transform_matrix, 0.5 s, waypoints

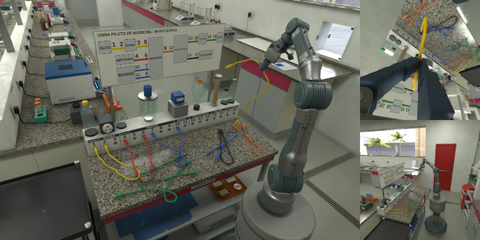R 475 -98 533, 39 24 -89, -53 85 0, 5. Base. Camera -489 735 962, 78 -30 -55, -34 -94 4
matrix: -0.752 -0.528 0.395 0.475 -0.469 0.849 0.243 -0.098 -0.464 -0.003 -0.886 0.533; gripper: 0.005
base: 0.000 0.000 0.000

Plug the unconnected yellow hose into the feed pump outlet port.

matrix: -0.751 -0.528 0.396 0.475 -0.469 0.849 0.243 -0.098 -0.465 -0.003 -0.885 0.533; gripper: 0.000
